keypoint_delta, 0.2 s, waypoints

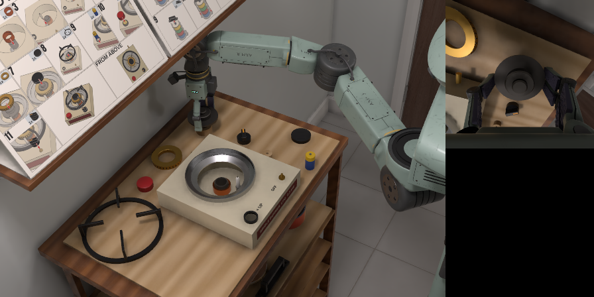R -131 1104 1293, 0 100 0, 23 0 97, 86. Base. Camera 1172, -5 69 72, 100 7 0

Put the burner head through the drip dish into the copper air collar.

R500497500502500510498500491 B500500500
